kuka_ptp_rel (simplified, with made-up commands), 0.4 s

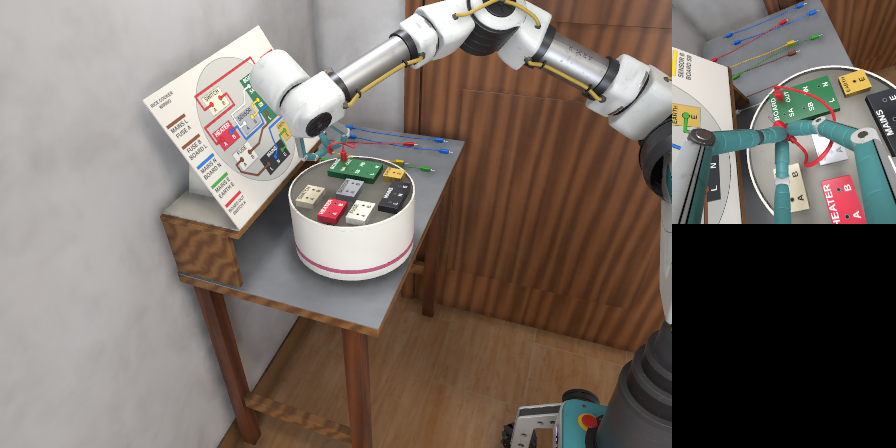R joints 132 1 -123 68 105 -108 -76, 718 -141 1002, 2 -65 -76, -61 60 -52, 4, tips 0 -4 196, 10 4 199, -10 3 198. Torso joints 197. Base. Camera 351 764 1553, 29 -73 -61, -94 -32 -7

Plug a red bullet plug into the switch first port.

PTP_REL {A1 5.66, A2 2.71, A3 -2.13, A4 10.07, A5 -1.26, A6 7.38, A7 37.84}
GRIP(0.0)
SET_index({index_x -0.9, index_y -0.2, index_z -0.8})
SET_middle({middle_x 1.0, middle_y -0.2, middle_z -1.0})
